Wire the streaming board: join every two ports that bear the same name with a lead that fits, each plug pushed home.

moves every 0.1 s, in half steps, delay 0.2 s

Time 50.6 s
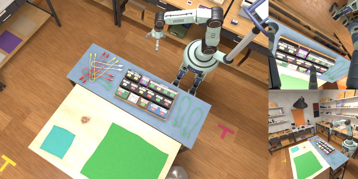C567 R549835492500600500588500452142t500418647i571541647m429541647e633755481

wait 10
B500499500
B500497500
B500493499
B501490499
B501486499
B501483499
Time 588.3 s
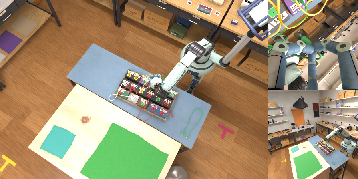C567 R543855424487563577488422562000t500494631i508502635m492502635e604782434

R498516501
R498532501
R500548503
R500560503
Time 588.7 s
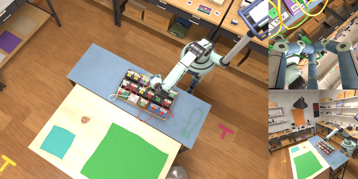C567 R542856424487563577488422562000t500494631i508502635m492502635e604782434

R500564500
R502564499
R502552499
R502536499
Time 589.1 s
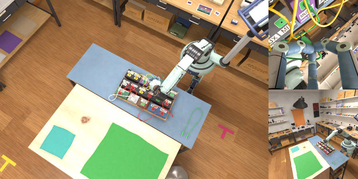C567 R542868425487563577488422561000t500494631i508502635m492502635e601787431

R502518499
hold
hold
hold
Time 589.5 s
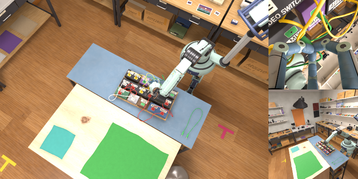C567 R542877424487563577488422561000t500494631i508502635m492502635e599790429

R500502497
R503504495504500499500
R505506491507500499500
R505506491507500499500
R507506492508500501500
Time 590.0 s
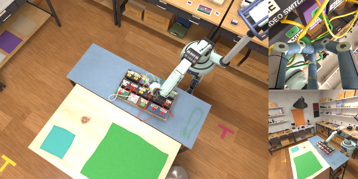C567 R543877424488561578488421560000t500494631i508502635m492502635e599791428

R505506493
R503508495503500500500
R502510499
R502510503
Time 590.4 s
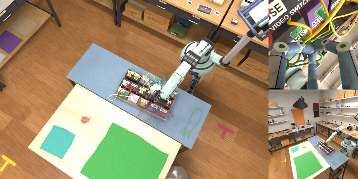C567 R544878422487558581488418557000t500494631i508502635m492502635e599794426

R502508506
R501506504
R500506503
R500508500
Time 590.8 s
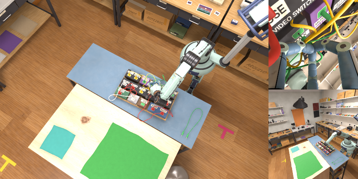C567 R545880423487557581488418556000t500494631i508502635m492502635e599795425

R500510497
R501512494
R502514496t500519483
R500516497
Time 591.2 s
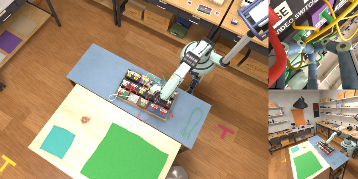C567 R545881422487557581488418556000t500494631i508503635m492502635e599796425

R499516498
R500518500
R500520500
R500520500m532483461
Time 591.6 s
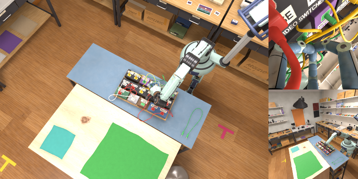C567 R545883422487557581489418556000t500495631i508504635m492503635e598797424

R500518500
Rt500518483i468482462
hold
hold
R500506503
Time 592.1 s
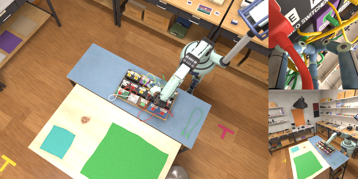C567 R545884422487557581489418556000t500496631i508505635m492504636e598798424

R498496501i469482463m531482463
R500494500t500512488i475486473m526486472
R500492497t500503496i488494488m512494488
R502492496t500487501i507505496m493506496
R502490493t500485501i510508497m490508497
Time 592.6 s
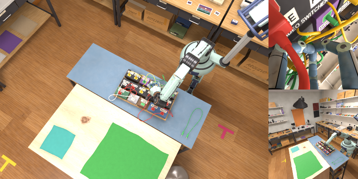C567 R545884422487557581488418556000t500495631i508503635m492503636e598798424

R502486486t500484502i510508498m490509498
R502482480t500490502i506504501m494504501
R503470472t500494501i502501501
R506460465500498500500t500501500i500500501m500500501
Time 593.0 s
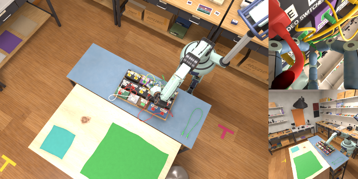C567 R545882421487558581488418556017t500482632i514508632m486508632e599797424

R513452462495492504500t500504499
R522452460489484509500
R531460455486474508500t500503500
R537470450485468510500
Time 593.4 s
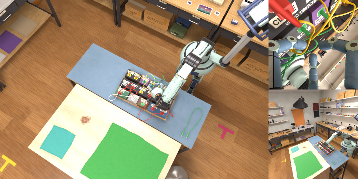C567 R546874413485559579488419557026t500478633i518510633m482510633e602795423

R541480448485466507500
R542486447485466507500
R544492445484466505500
R546494446484466502500
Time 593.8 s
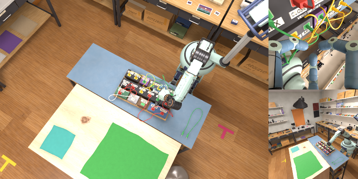C567 R553867402464565567479425562024t500480633i517510633m482510633e613784425

R546498446484466502500
R546500446483466501500
R548504445483466501500
R550506443482466499500
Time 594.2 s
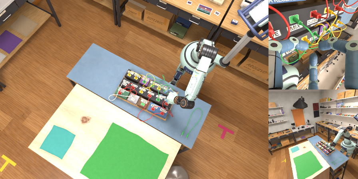C567 R563866390447570548466431564024t500480633i517510633m482510633e623777428

R550508443483466498500
R548510442482466496500
R550514441482466496500
R552516436481466495500
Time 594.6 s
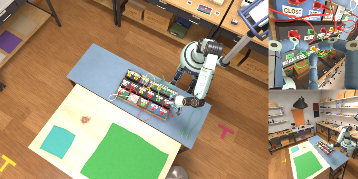C567 R573867377438575524450439561024t500481633i517510633m482510633e630772431

R553518435482468494500
R553522435481468492500
R554526432480466490500
R554530430481466489500
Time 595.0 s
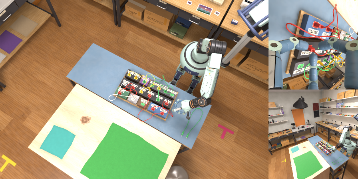C567 R582870365437578501435447555024t500481633i517510633m482510633e634771432

R554538427483466488500
R553544425485468487500
R547556427486470485500
R541562432488472484500
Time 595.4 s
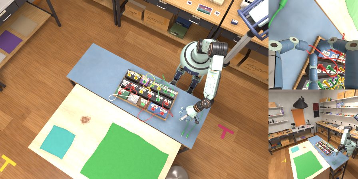C567 R596877347447580473418460541024t500481633i517510633m483510633e636772430

R523560452491482489500
R508550471497490492500
R499530486
hold
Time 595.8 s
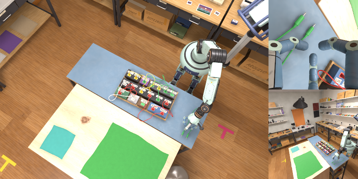C567 R605889333461582458409470528024t500481633i517510633m483510633e635779421

hold
hold
R493518491500502500500
R485534481500504500500
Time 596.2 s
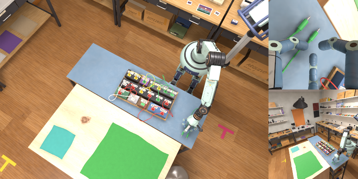C567 R605893331463582457408472526024t500481633i517510633m483510633e635782419

R485542481498504501500
R489542489498504501500
R493532495
R497522500
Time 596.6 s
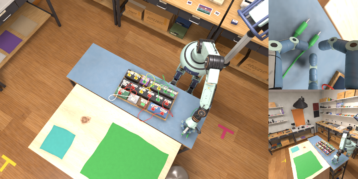C567 R603899328462582458408472528024t500481633i517510633m483510633e634787415

Rt500503501i496497500m505497500
Rt500503501m504497500
R496516498502500503500t500503501i495497500
Rt500504501i495498500m503496500
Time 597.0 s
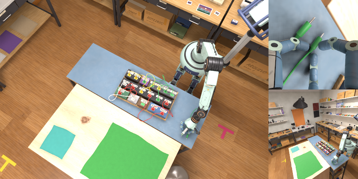C567 R603902327462582457408473530021t500482631i517510633m484511632e633789413

Ri495498500m503496500
Rt500504501i498499500m503496500
Rt500504501i500500499m499499500
Rt500504500i500501500m499500500
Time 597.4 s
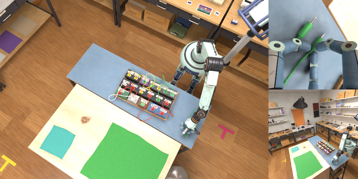C567 R603902327462582458408473529011t500487632i512507633m489508633e633789413

Rt500502500
Rt500502498i495497497m504496497
R493508501t500502498
R493498501
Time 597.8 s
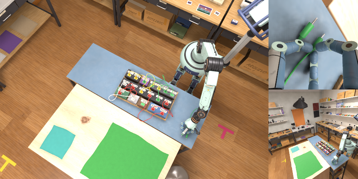C567 R603902327462582458408473529008t500490632i512507632m490508632e633789413

R494488499t500503498i496498498m505496497
R497478500
R500468500t500504497i496498498m506496496
R500462500t500505497m506495495
